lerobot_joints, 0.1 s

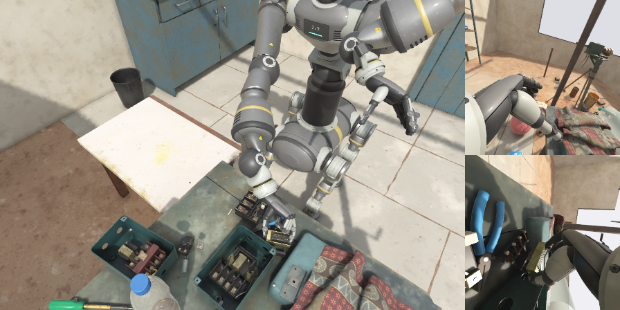R joints 102 -23 -116 13 -19 35 51, 786 248 59, 64 29 -71, -41 91 0, 32, tips 13 9 104, 13 71 106, 5 38 53, -8 35 47, -18 35 43. L joints 5 139 23 144 69 -99 -152, 545 338 327, 77 30 -56, 35 -94 -3, 81, tips 13 10 103, 18 -89 104, 3 -89 105, -11 -90 102, -24 -88 86. Torso joints 154. Camera 1103 382 739, -50 -45 -74, -64 76 -2
{"right_j1.pos": 102.4, "right_j2.pos": -22.8, "right_j3.pos": -115.9, "right_j4.pos": 13.3, "right_j5.pos": -18.6, "right_j6.pos": 35.2, "right_j7.pos": 50.8, "right_grip.pos": 40, "right_thumb_x.pos": 12.8, "right_thumb_y.pos": 9.3, "right_thumb_z.pos": 104.4, "right_index_x.pos": 12.6, "right_index_y.pos": 70.7, "right_index_z.pos": 105.6, "right_middle_x.pos": 5.2, "right_middle_y.pos": 37.7, "right_middle_z.pos": 52.9, "right_ring_x.pos": -8.1, "right_ring_y.pos": 35.4, "right_ring_z.pos": 46.9, "right_little_x.pos": -18.2, "right_little_y.pos": 34.9, "right_little_z.pos": 43.2, "left_j1.pos": 4.9, "left_j2.pos": 139.4, "left_j3.pos": 23.2, "left_j4.pos": 143.7, "left_j5.pos": 69.0, "left_j6.pos": -99.3, "left_j7.pos": -152.2, "left_grip.pos": 100, "left_thumb_x.pos": 12.6, "left_thumb_y.pos": 10.3, "left_thumb_z.pos": 103.3, "left_index_x.pos": 17.7, "left_index_y.pos": -89.0, "left_index_z.pos": 104.3, "left_middle_x.pos": 3.4, "left_middle_y.pos": -89.5, "left_middle_z.pos": 105.3, "left_ring_x.pos": -10.6, "left_ring_y.pos": -90.1, "left_ring_z.pos": 102.1, "left_little_x.pos": -23.6, "left_little_y.pos": -87.9, "left_little_z.pos": 85.8, "t1.pos": 153.7}

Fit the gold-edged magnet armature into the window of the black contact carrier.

{"right_j1.pos": 102.7, "right_j2.pos": -22.4, "right_j3.pos": -116.0, "right_j4.pos": 14.2, "right_j5.pos": -18.7, "right_j6.pos": 34.7, "right_j7.pos": 51.1, "right_grip.pos": 21, "right_thumb_x.pos": 13.7, "right_thumb_y.pos": 30.3, "right_thumb_z.pos": 100.9, "right_index_x.pos": 14.3, "right_index_y.pos": 49.7, "right_index_z.pos": 102.6, "right_middle_x.pos": 5.2, "right_middle_y.pos": 37.7, "right_middle_z.pos": 52.8, "right_ring_x.pos": -8.1, "right_ring_y.pos": 35.6, "right_ring_z.pos": 46.6, "right_little_x.pos": -17.9, "right_little_y.pos": 34.9, "right_little_z.pos": 43.2, "left_j1.pos": 4.8, "left_j2.pos": 139.4, "left_j3.pos": 23.3, "left_j4.pos": 143.7, "left_j5.pos": 69.0, "left_j6.pos": -99.3, "left_j7.pos": -152.2, "left_grip.pos": 100, "left_thumb_x.pos": 12.6, "left_thumb_y.pos": 10.3, "left_thumb_z.pos": 103.3, "left_index_x.pos": 17.7, "left_index_y.pos": -89.0, "left_index_z.pos": 104.3, "left_middle_x.pos": 3.4, "left_middle_y.pos": -89.5, "left_middle_z.pos": 105.3, "left_ring_x.pos": -10.6, "left_ring_y.pos": -90.1, "left_ring_z.pos": 102.1, "left_little_x.pos": -23.6, "left_little_y.pos": -87.9, "left_little_z.pos": 85.8, "t1.pos": 153.8}
